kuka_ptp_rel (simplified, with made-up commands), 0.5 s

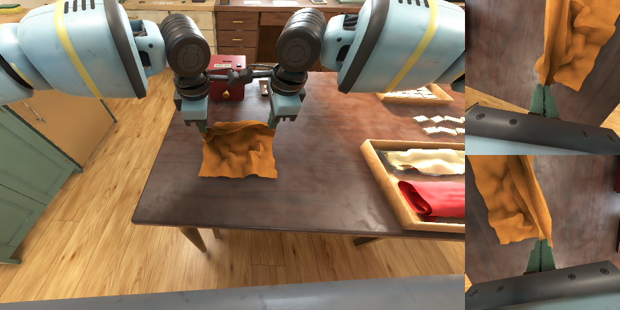R joints 137 31 -99 96 92 -82 -25, 572 -129 108, 16 1 -99, 99 0 16, 1. L joints 137 19 -99 89 93 -82 -21, 573 57 103, 16 0 -99, -99 1 -16, 2. Torso joints 289. Base. Head -3 52. Camera 225 -4 422, 61 -3 -79, -5 -100 0

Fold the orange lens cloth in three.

R: PTP_REL {A1 -0.11, A2 0.18, A3 -0.25, A4 0.30, A5 -1.15, A6 0.61, A7 0.77}
R: GRIP(1.0)
L: PTP_REL {A1 -0.19, A2 -0.08, A3 -0.17, A4 0.02, A5 -1.12, A6 0.67, A7 0.25}
L: GRIP(0.8)
